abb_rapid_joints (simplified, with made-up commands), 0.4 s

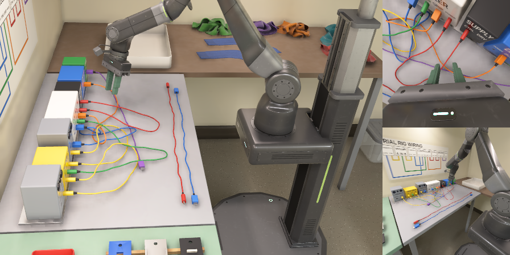R joints 13 48 71 15 53 -59, 647 -158 892, 21 16 -96, 60 -80 0, 31. Torso joints 431. Base. Camera 564 1259 1689, -13 -82 -56, -99 11 6
MoveAbsJ [13.4,47.5,70.8,14.8,52.6,-58.6], v10, fine, tool0;
g_MoveTo 30.7;
Set_torso [430.5];
Set_base [0.0,0.0,0.0];

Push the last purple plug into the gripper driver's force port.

MoveAbsJ [3.4,43.4,78.9,17.0,51.9,-72.0], v300, fine, tool0;
